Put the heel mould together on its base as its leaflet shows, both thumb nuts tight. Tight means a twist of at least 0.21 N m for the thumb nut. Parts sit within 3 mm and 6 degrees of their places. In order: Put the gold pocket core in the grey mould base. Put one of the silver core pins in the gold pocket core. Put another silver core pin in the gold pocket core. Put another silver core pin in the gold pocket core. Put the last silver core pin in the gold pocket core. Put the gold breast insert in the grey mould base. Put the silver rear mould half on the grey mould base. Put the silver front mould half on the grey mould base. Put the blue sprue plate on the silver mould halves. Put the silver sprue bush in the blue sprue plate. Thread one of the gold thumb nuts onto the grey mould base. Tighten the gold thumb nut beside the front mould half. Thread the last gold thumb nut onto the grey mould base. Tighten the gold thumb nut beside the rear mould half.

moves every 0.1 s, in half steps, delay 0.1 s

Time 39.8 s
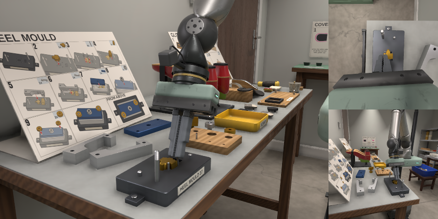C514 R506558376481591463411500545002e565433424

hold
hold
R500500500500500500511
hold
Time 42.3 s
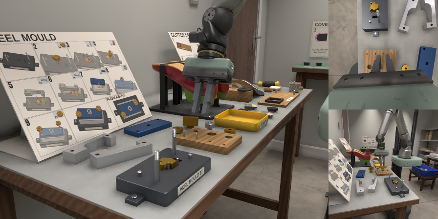C514 R521549421479590463413500549013e585422447

hold
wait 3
R497516492500500500505
R492532485
R489540483
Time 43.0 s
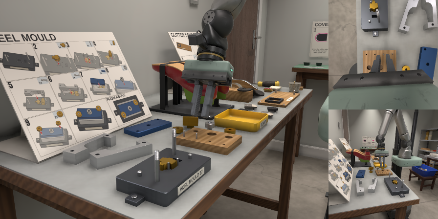C514 R520553419479590463413500549018e581424448

R491542483
R492532487
R495520493
R499508496
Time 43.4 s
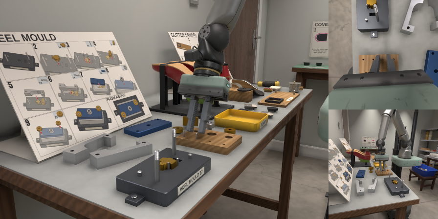C514 R518560417479590463413500549018e575429450

hold
R500500500
hold
R500500500500500500481
hold
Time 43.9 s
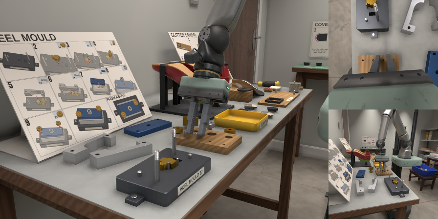C514 R518560416479590463413500549007e574429450

hold
hold
R500498500
R500488500
R500476500
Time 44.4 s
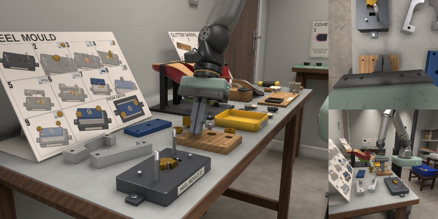C514 R518559416479590463413500549003e575428450

R500462500
R497448496
R491430479
R479420459
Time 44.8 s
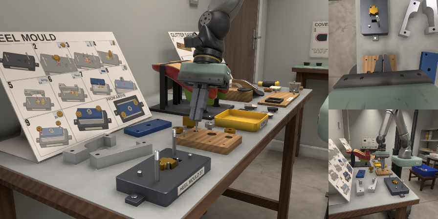C514 R517548415479590463413500549003e583422442

R465440430
R453470406e484504460
R447490393500502500500e464514461
R447498391e457520454
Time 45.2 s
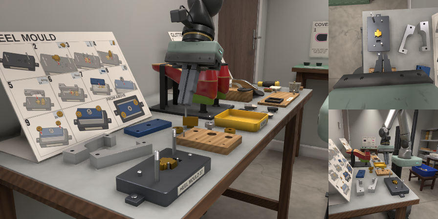C514 R508539396479591463413500550003e582421432

R447512393e450530449
R453530404e444536452
R467546432e446538466
R480556465e453534483
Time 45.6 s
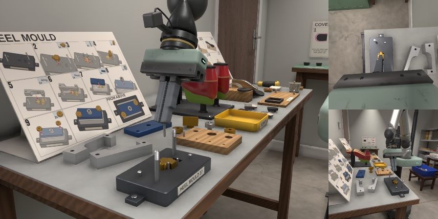C514 R498545375479591463413500550003e570429422

R492546487e467526497
R500528498e482514503
R502512502e492506503
hold
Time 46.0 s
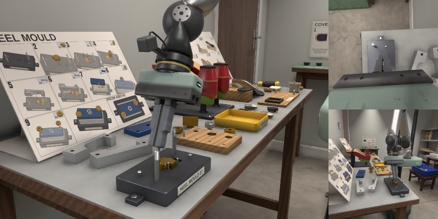C514 R497552374479590463413500550003e566433421

hold
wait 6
R500502500
R500506500
R500510500
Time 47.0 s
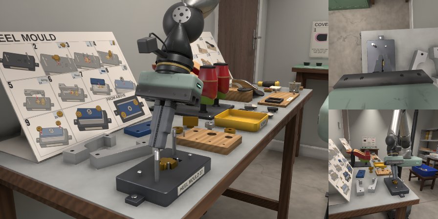C514 R497552374479590463413500550003e565433421

R500510500
R500510500
R500510500
R500510500
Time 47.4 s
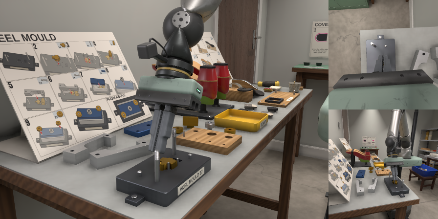C514 R497555374479590463414500550003e564434422

R500508500
R500508500
R500510500
R500510500
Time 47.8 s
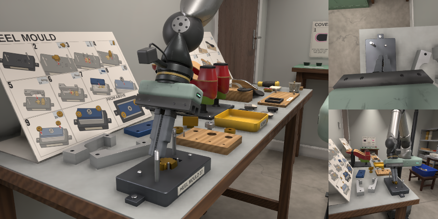C514 R497557374479590463413500550003e562435422

R500510500
R500508500
hold
hold
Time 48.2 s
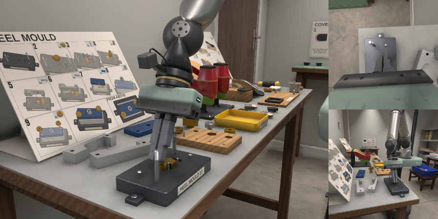C514 R497558374479590463413500550003e562436422

R500500500500500500511
hold
hold
hold
hold
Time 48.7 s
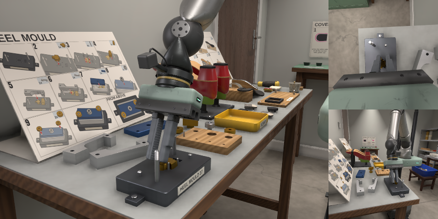C514 R497558374479590463413500550014e562436422

hold
R500486502
R501466506
R507446521
R515436544
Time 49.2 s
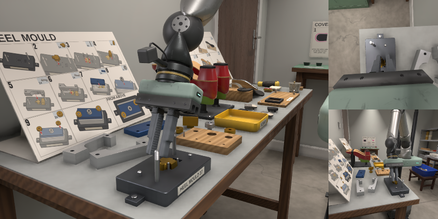C514 R497553375478590463413500550014e566432423

R526452577500502500500
R534476600
R537492612500502500500e538478563
R538498616500504500500e536484561
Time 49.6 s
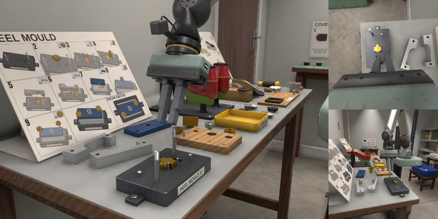C514 R503544393478590463414500551014e577424434

R538500616e535486555
R537502610500502498500e530490548
R531512594e519498542
R521520574e507504535
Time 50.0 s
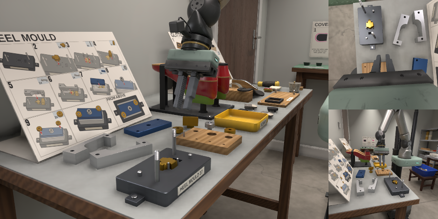C514 R512544418477590463415500553014e583422445

R510524541e494508525
R502522514e488508514
R498514502502500500500e491506505
R500504500
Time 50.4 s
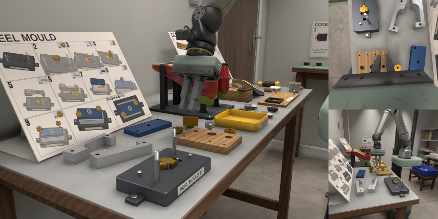C514 R514549425477590463415500553014e582424449

hold
hold
hold
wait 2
R495516495500500500504
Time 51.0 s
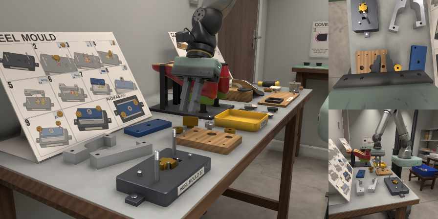C514 R514549425477590464415500553014e582424449

R490532487
R489542483
R491542483
R492532487
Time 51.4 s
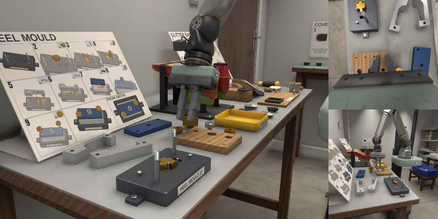C514 R512557423477590464415500553018e574429451

R493518491
R497508496500502500500
hold
hold
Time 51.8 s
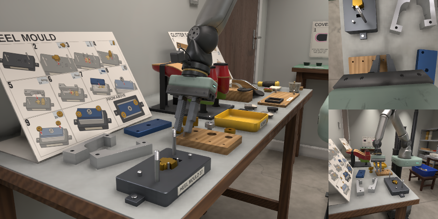C514 R511560421477590464416500554018e572431452

hold
R500500500500500500482
hold
hold
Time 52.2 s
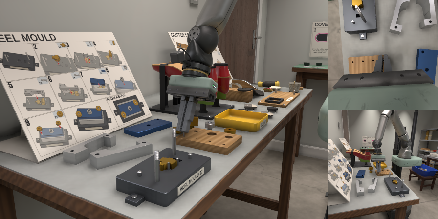C514 R511560421477590464416500554003e572431452

hold
R500498500
R500490500
R500480500
R500468500
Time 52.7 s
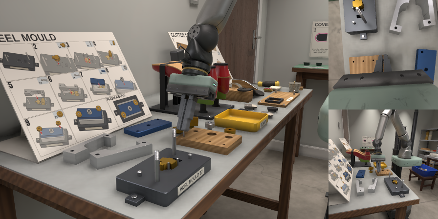C514 R511558421477590464416500554003e574429450

R500456498
R499436496
R496422488
R490434463
